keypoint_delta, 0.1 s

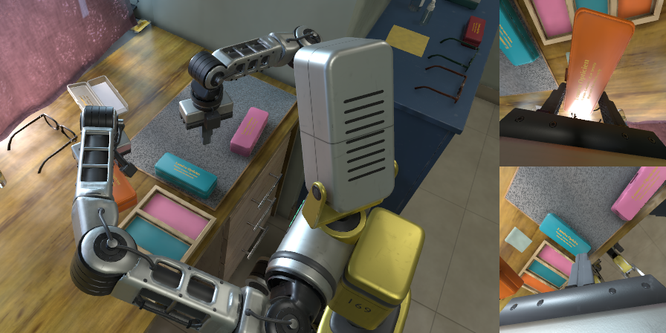R -29 790 703, 0 100 0, 90 0 44, 0. L -258 824 621, -16 96 21, -81 -1 -59, 59. Base. Camera 961, 8 78 62, 100 -10 0

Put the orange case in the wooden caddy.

R500500500 L518514455509500494483500494 B500500500
